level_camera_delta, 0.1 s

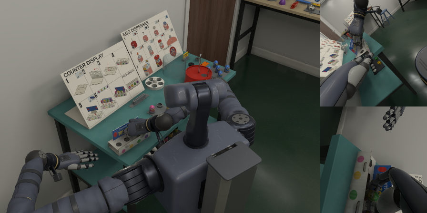R -108 1060 1095, -17 75 64, -97 -3 -22, 22, tips 15 28 124, 24 63 126, 6 65 125, -10 43 56, -22 42 51. L -326 1071 857, 10 99 9, -72 14 -69, 30, tips 55 -104 74, 27 -144 97, 4 -153 102, -18 -145 97, -40 -123 85. Base. Camera 1914, 1 64 77, 100 -1 0

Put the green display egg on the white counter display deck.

R500501500500500500485t501513497i499493498m500494498r500500500l501500501 L500500500500500500499t500500500i500500500m500500500r500499499l500499499 B500500500
